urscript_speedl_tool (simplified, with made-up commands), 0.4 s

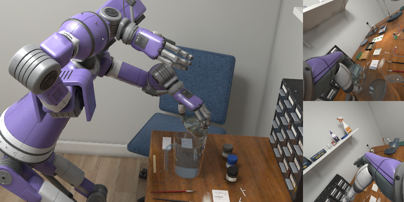R 99 402 1084, 85 39 34, 36 4 -93, 96, tips 15 -12 123, 21 106 124, 4 106 125, -13 107 122. L 186 738 1224, 28 96 -7, -72 26 64, 56, tips 17 -11 125, 21 -80 125, 4 -83 126, -13 -81 122. Camera 935, 2 46 89, 100 -4 0

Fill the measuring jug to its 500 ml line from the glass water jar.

right: speedl(in_tool([0.000, 0.000, 0.000, 0.00, 0.00, 0.00]), a=5)
right: rq_move(0)
right: set_thumb([0.000, 0.000, 0.000])
right: set_index([0.000, 0.000, 0.000])
right: set_middle([0.000, 0.000, 0.000])
right: set_ring([0.000, 0.000, 0.000])
left: speedl(in_tool([0.003, 0.000, -0.002, 0.13, -0.49, 0.11]), a=5)
left: rq_move(147)
left: set_thumb([0.000, 0.000, 0.000])
left: set_index([0.000, 0.000, 0.000])
left: set_middle([0.000, 0.000, 0.000])
left: set_ring([0.000, 0.000, 0.000])
